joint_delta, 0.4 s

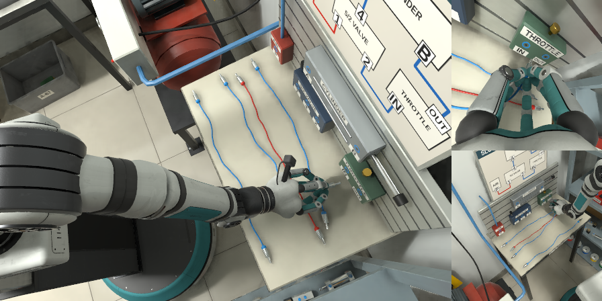R joints 10 54 110 -15 -44 112, 727 -71 95, 86 3 -51, -13 -96 -27, 8, tips 0 -12 147, 12 -4 147, 8 10 147, -6 9 146, -11 -4 147. Torso joints 780. Camera 594 -171 884, -8 31 -95, 96 -23 -16

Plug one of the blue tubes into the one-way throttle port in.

R521505468357512553496t500501500i499500500m498499500r499494497l506505495
